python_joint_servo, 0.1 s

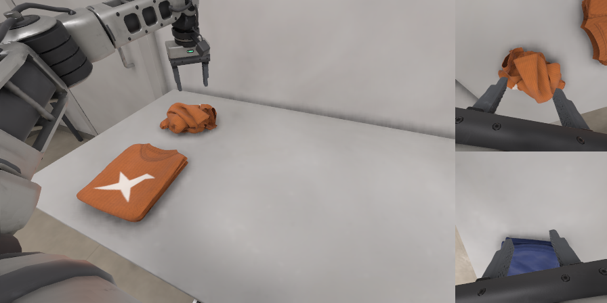R joints 124 59 -104 83 -75 107 -73, 451 -372 1043, 0 0 -100, 99 14 0, 59. L joints 105 39 -92 58 -92 97 -117, 586 341 994, 14 10 -98, -70 71 -3, 75. Torso joints 317. Base. Head 22 42. Camera 117 31 1196, 69 28 -67, 37 -93 0
right.servo_j([2.162, 1.031, -1.815, 1.453, -1.302, 1.870, -1.281])
right.gripper.move(0.059)
left.servo_j([1.840, 0.682, -1.611, 1.014, -1.607, 1.690, -2.044])
left.gripper.move(0.075)
torso.move(0.317)
base.move(0.000, 0.000, 0.000)
head.move(0.382, 0.735)

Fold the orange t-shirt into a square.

left.servo_j([1.805, 0.644, -1.618, 0.953, -1.610, 1.679, -1.918])
head.move(0.379, 0.737)
